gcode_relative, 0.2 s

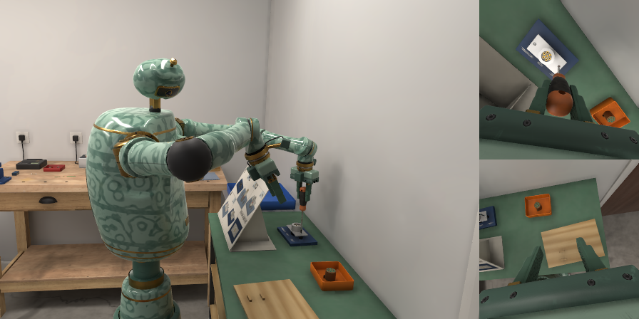R 439 -201 353, 46 12 -88, 25 -97 0, 59. L 589 264 204, 4 5 -100, 70 -72 -1, 32. Base. Camera 343 -1260 686, -2 98 -21, 100 2 4

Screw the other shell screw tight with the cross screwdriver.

T2 G91 G1 X-0.2 Y0.0 Z-2.1 A-0.2 B0.1 C0.2 S0.0
